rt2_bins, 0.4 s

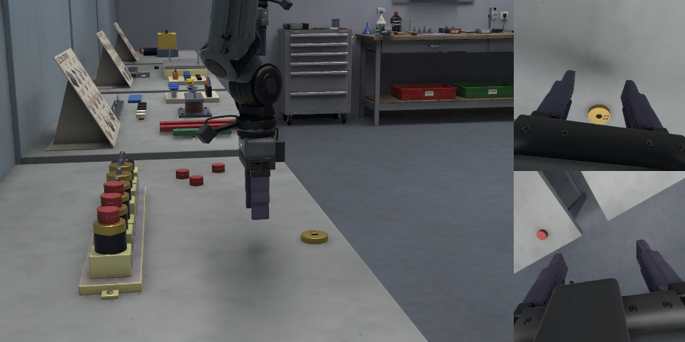R 348 -535 272, 0 0 -100, 0 -100 0, 94. L 177 312 72, 0 0 -100, 34 -94 0, 62. Base. Camera -71 1508 415, 20 -95 -22, -98 -20 -1

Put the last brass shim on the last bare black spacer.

0 128 128 128 128 128 128 0 72 96 110 128 128 128 87 128 128 128
